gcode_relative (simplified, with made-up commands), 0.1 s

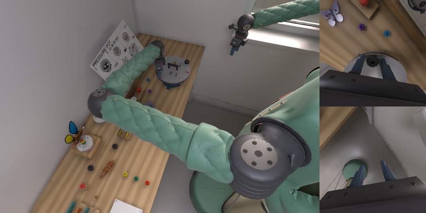R 587 -445 177, 0 1 -100, 13 -99 -1, 45. L 801 14 116, 0 0 -100, 88 -48 0, 44. Base. Camera 126 475 1073, 42 -28 -86, -61 -79 -4

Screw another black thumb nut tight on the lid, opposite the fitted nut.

T2 G91 G1 X0.0 Y0.1 Z0.4 A0.0 B0.0 C0.1 S4.2
